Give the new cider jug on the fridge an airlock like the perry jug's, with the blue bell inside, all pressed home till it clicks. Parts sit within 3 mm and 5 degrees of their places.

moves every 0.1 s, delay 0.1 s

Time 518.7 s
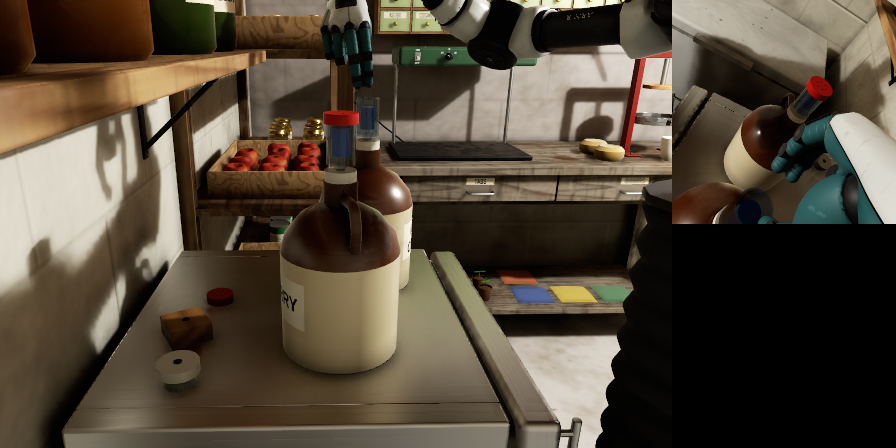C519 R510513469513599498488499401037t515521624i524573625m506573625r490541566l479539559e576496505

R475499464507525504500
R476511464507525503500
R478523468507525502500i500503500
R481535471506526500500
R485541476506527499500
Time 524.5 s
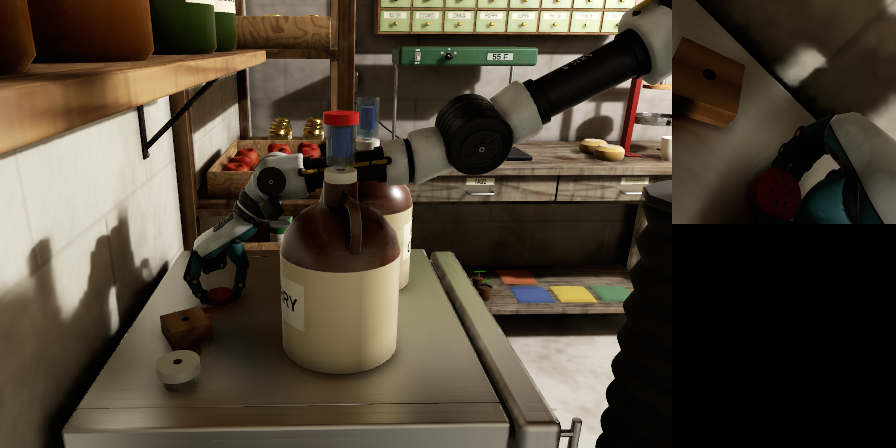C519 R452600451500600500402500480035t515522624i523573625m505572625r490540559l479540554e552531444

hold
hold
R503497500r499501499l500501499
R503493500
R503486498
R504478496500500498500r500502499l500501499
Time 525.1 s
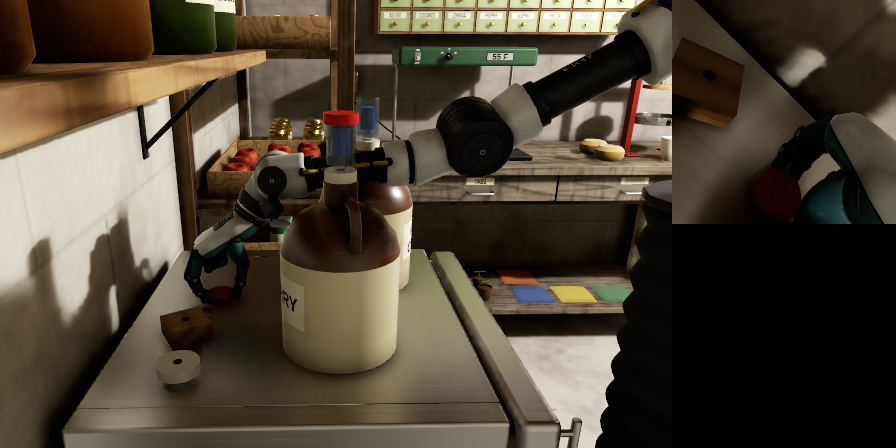C519 R452599452500600500402500480036t515522624i524573625m506572625r490541557l478541551e552532445

R508471492500501495500
R512465489499502492500
R518462488498503492500
R522460490496503493500
R527460493495502494500
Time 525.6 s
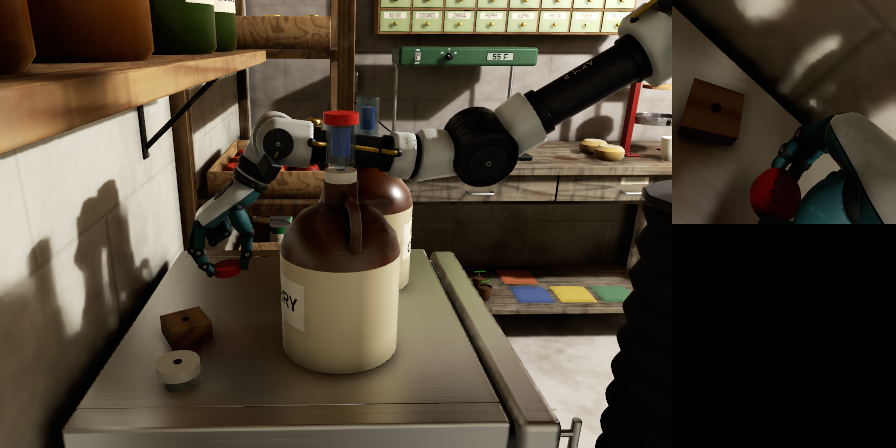C519 R458584447510599498402510483036t515522624i524573625m506572625r490543556l478542551e556537448

R528458494495501495500
R527456494497500496500
R526454493499498497500
R528452492502494498500
R532451492504489499500
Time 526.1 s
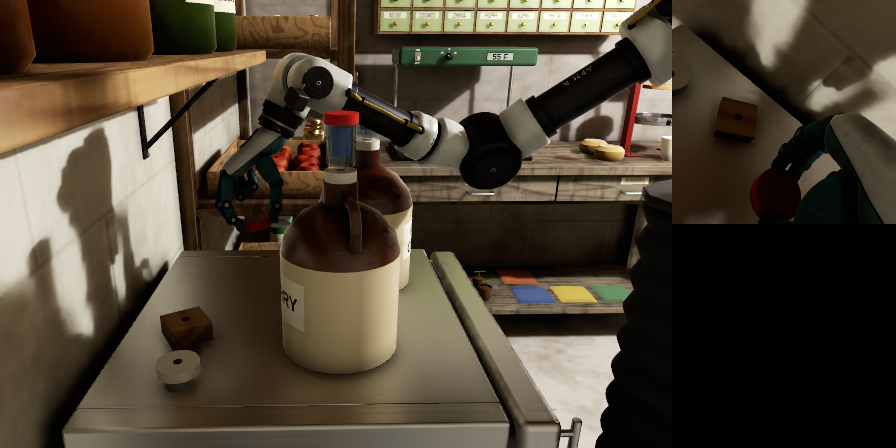C519 R471562443516598493403515482036t515522624i524573625m506572625r490543556l478542551e561540458

R534455496505482501500
R535461501505477503500
R532465506504475502500
R529467509503474501500
R524466511501474501500
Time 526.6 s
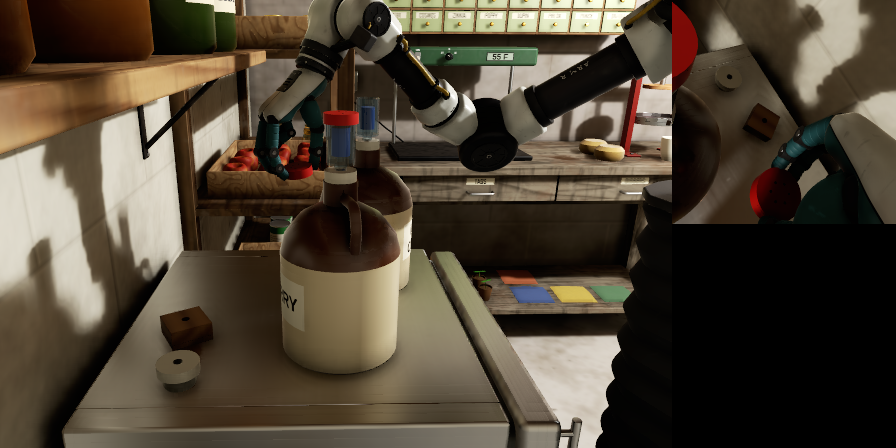C519 R487542444512599508414514451036t515522624i524573625m506572625r490543556l478542551e564536471

R519465512500474501500
R515461514499474501500
R512458516498473501500
R512458520496473502500
R513461522495473503500
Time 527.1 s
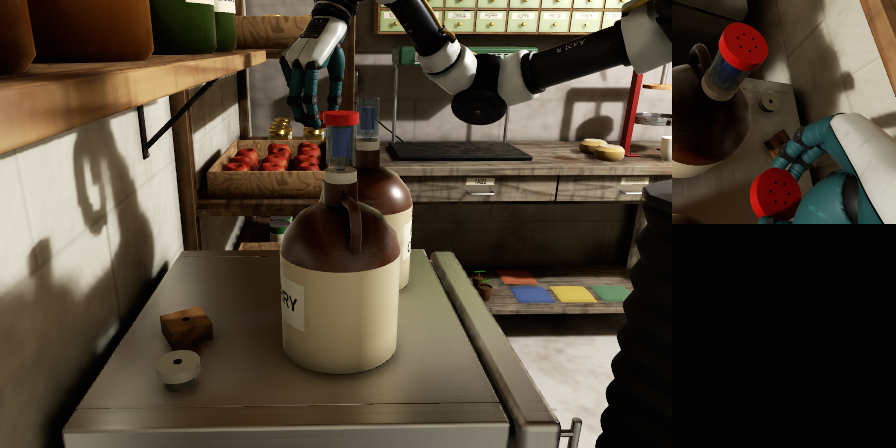C519 R496524452505599512446513417036t515522624i524573625m506572625r490543556l478542551e566519489

R517468525496473502500
R521475527496473500500
R524485528496474499500
R525493528495475498500
R524501523495478497500
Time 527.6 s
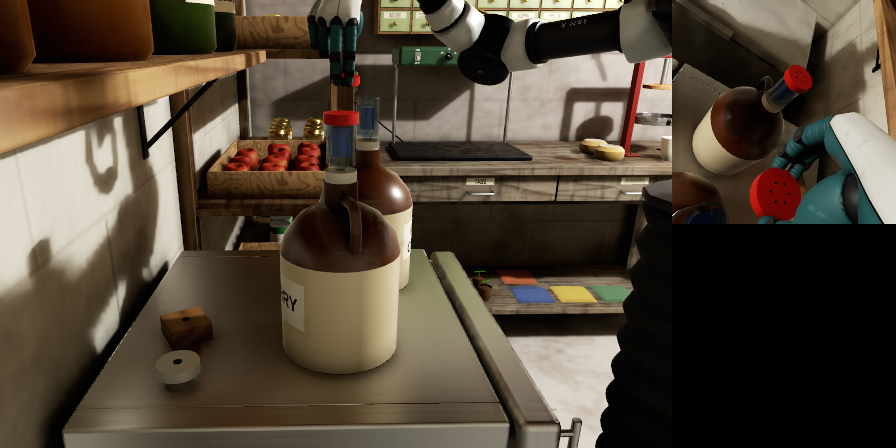C519 R506512465499600506490505401036t515522624i524573625m506572625r490543556l478542551e571502500

R520505517496481497500
R515506511497485498500
R510505507497490498500
R506503503498495498500
R503501501
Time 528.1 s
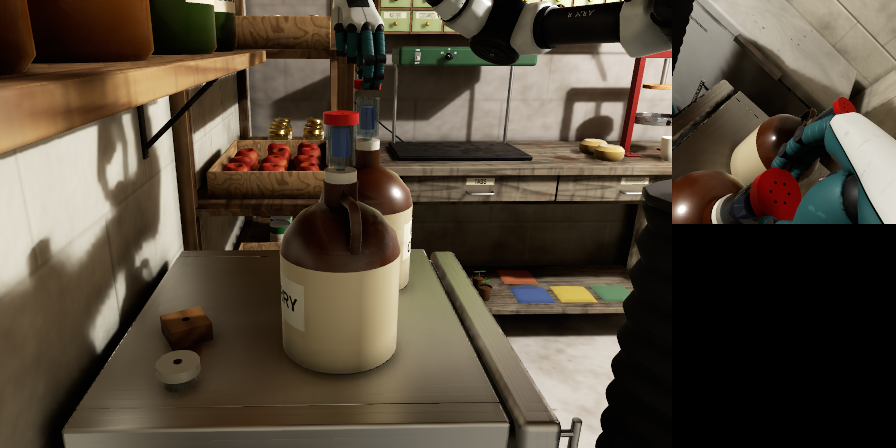C519 R514515472502600499518498402036t515522624i524573625m506572625r490543556l478542551e578494506

Rt505535488
hold
hold
hold
hold
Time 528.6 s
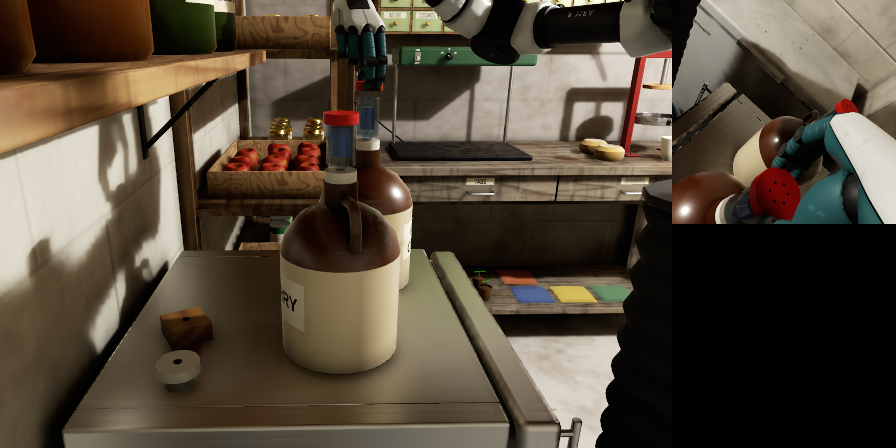C519 R514515473503600499518498402036t517522624i524573625m506572625r490543556l478542551e578494506

R500499498
Rt502536488
hold
R501499499
hold
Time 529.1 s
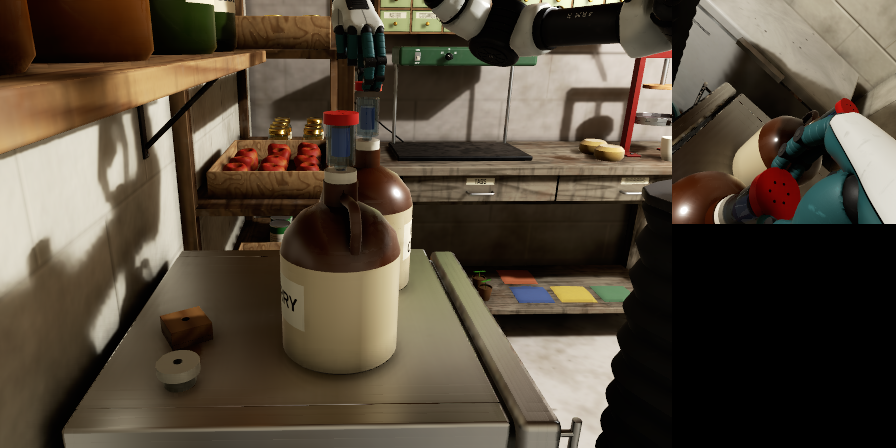C519 R514515472503600499518498402036t516522624i524573625m506572625r490543556l478542551e577495506

hold
R501502499501500499500
R501506499
R501506499501500499500
R501504499
R501503499
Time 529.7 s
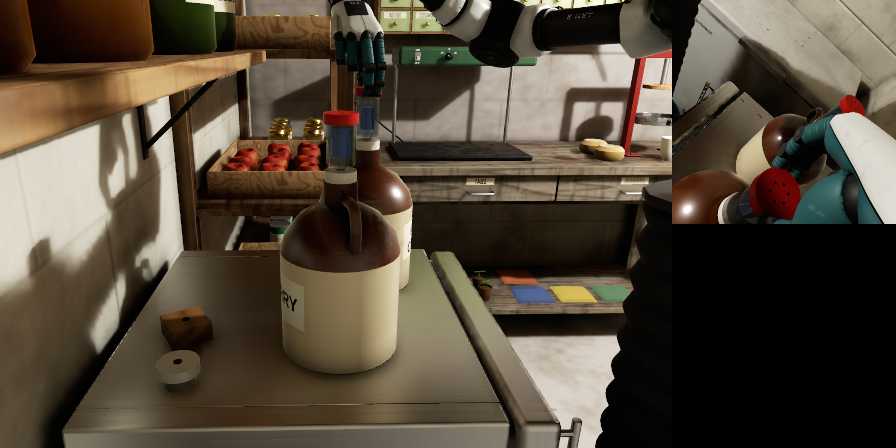C519 R514517473504600500518499402036t516522624i524573625m506572625r490543556l478542551e577495506

R501503499
R501504499t501536487
R501504499
R501505499
R501505499
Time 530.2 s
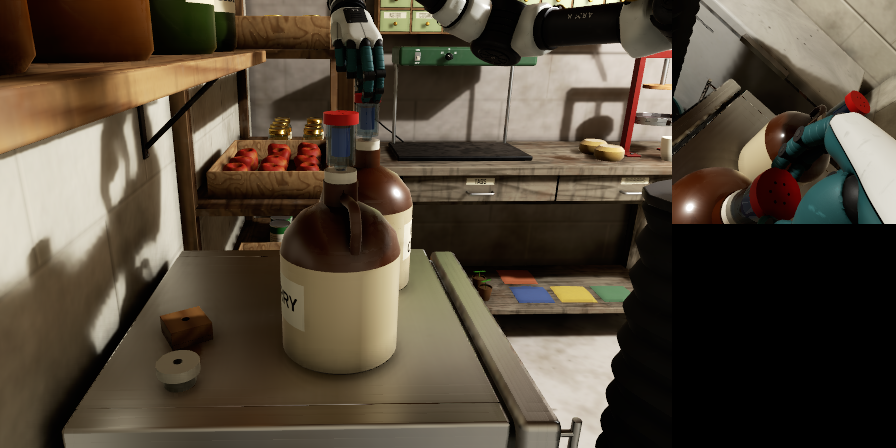C519 R513520473505600500518499402036t515522624i524573625m506572625r490543556l478542551e578495506

R501506499
R501508499
R500507499
R500508499t505536486i498482495
hold
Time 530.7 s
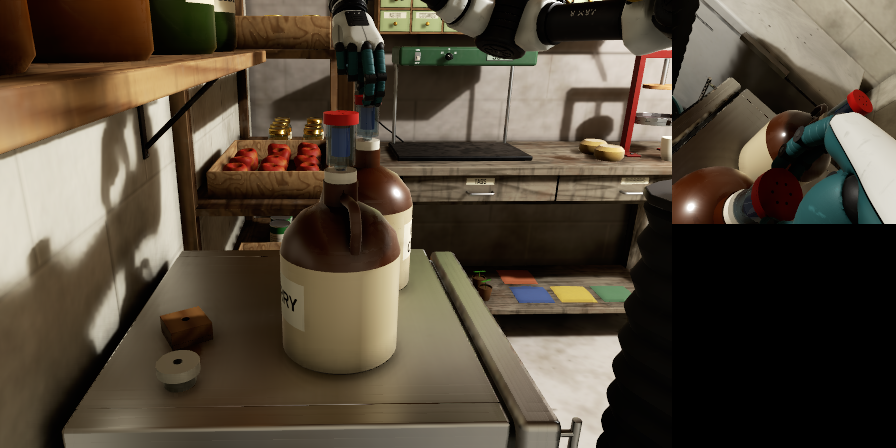C519 R514521473504600500518499402036t514522624i523572625m506572625r490543556l478542551e579492507

hold
hold
R500503499
R500500499
R500498499
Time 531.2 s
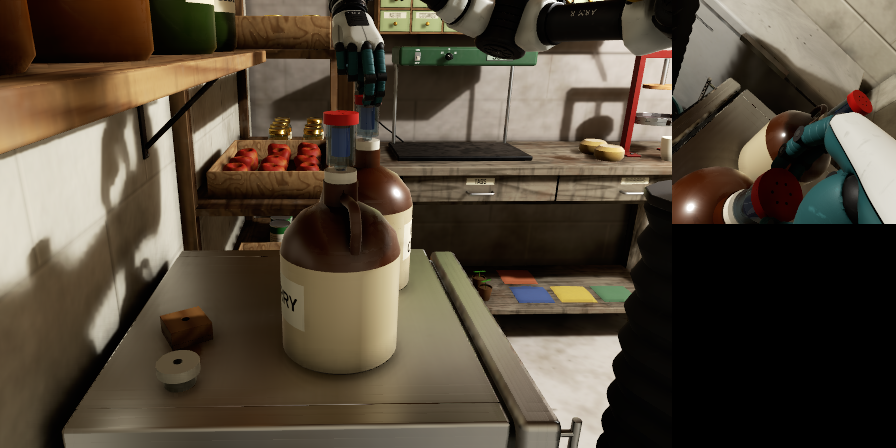C519 R514521473504600500518499402036t514521624i524572625m506572624r490543556l478542551e579492507

R500497499
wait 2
R501499499t503528492i498486497m500487496
Rt501510498i499495499m500496499
R501500499t500499500i500501500m500501500
Rt500497500i500503500m500503500
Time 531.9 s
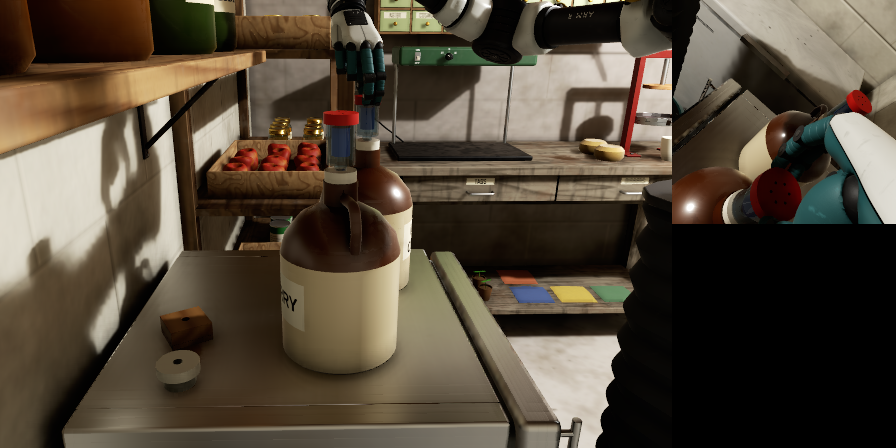C519 R514521473505600500518499402036t515521624i524573625m506572625r490543556l478542551e578494507

Rt500495500i500505500m500505500
R501499499t500484500i500516500m500516500r500498504l500498504
Rt500486500i500514500m500514500r500499504l500499503
Rt500491500i500507500m500508500r500498507l501498506
Rt500499500l500499503
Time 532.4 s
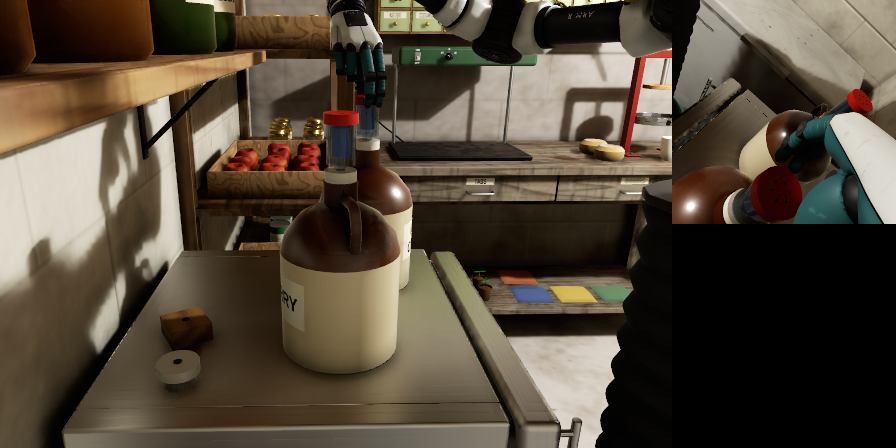C519 R513521473505600500518499402064t514508624i524587626m506586625r490541559l478540553e579494507

R501496499t501491500i500508500m500509500r500500504l500500503
R501491500t501482499i500518499m500519500r500500502l500500502
R502484497r500500502
R504475489500501501500m500510500
R508474477r500500502l501500501
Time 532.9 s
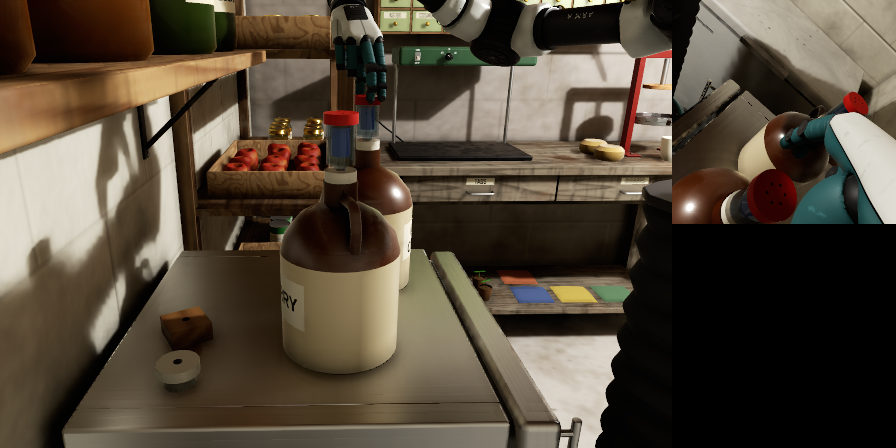C519 R514518473505600500518499402096t515490624i524604625m506604625r490541564l478540558e577495506

R513478466
R516485459501500500500
R518490456l500499501
R517494460500499499500
R515497466499499499500
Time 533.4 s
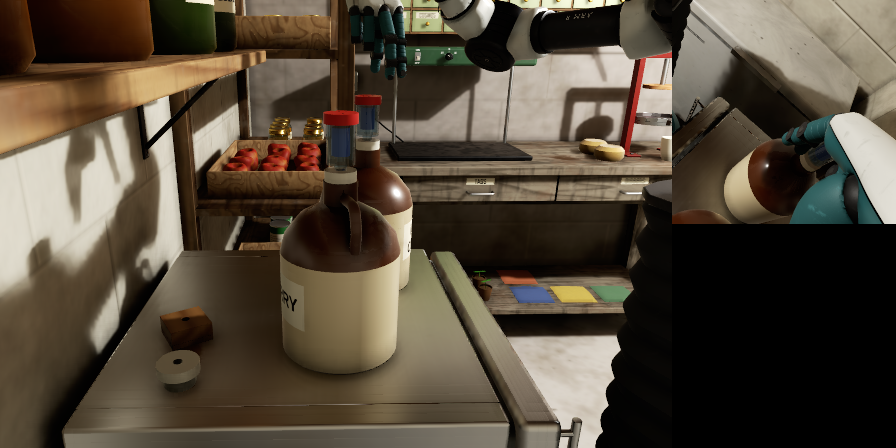C519 R520509456503600501517501402096t515488623i524606624m506606625r490541566l479539559e575497504

R512498474
R510498481499500499500
R507498487
hold
hold
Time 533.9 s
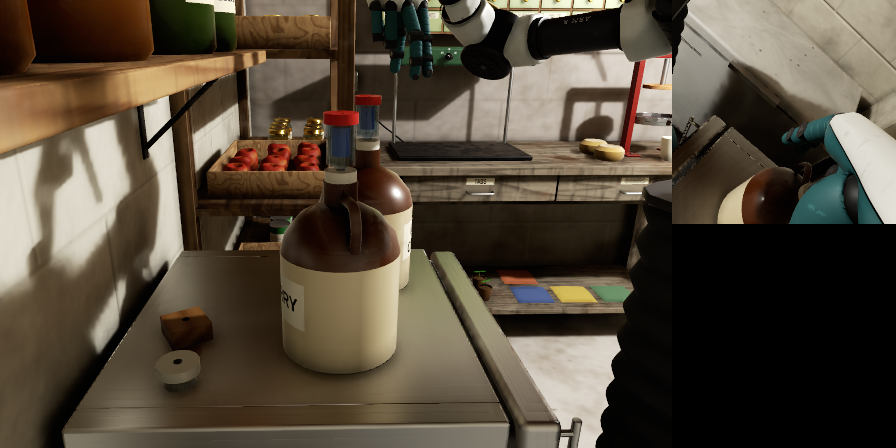C519 R526508443505600500518500402096t515488623i524606624m506606625r490541566l479539560e573500502

hold
hold
hold
R500498498
hold
hold
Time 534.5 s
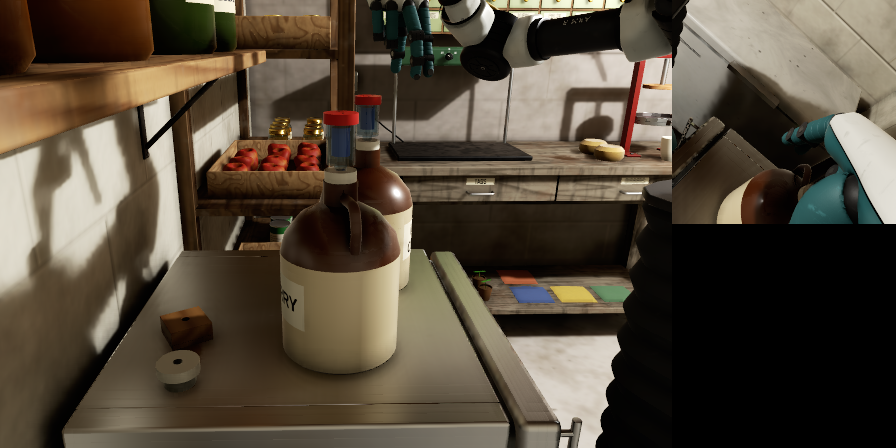C519 R526508443505600500518499402096t515488623i524606624m506606625r490541566l479539560e573501502

hold
hold
hold
hold
hold
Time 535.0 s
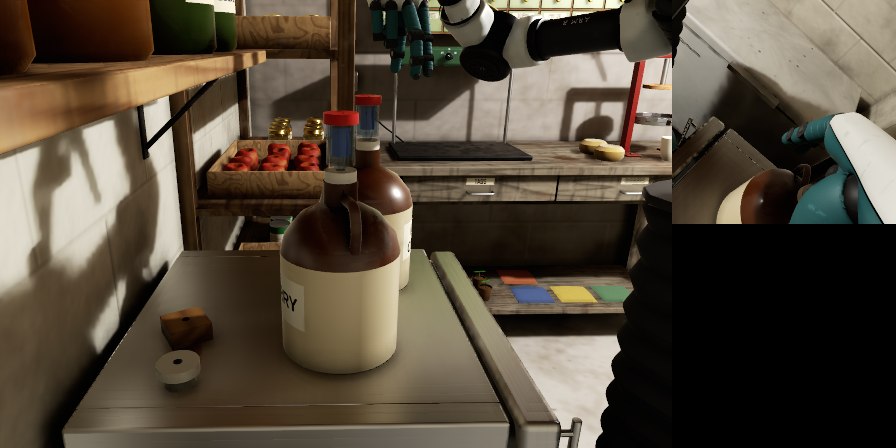C519 R526508443505600500518499402096t515488623i524606624m506606625r490541566l479539560e572501501

hold
hold
hold
hold
hold
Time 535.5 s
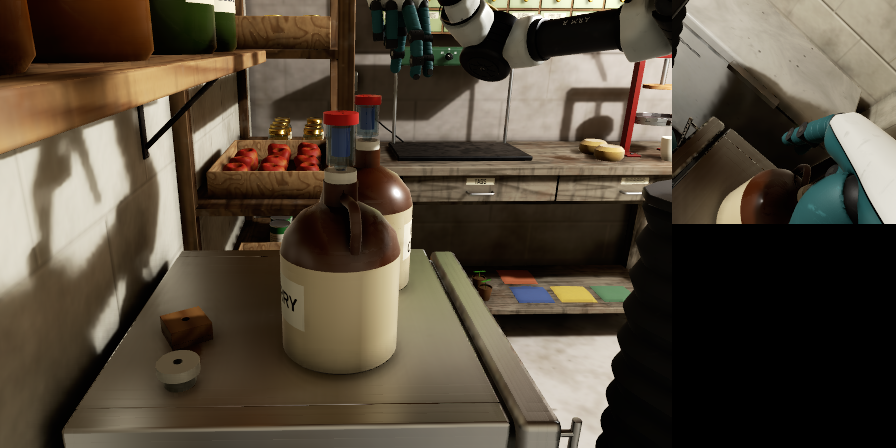C519 R526508443505600500518499402096t515488623i524606624m506606625r490541566l479539560e572501501

done
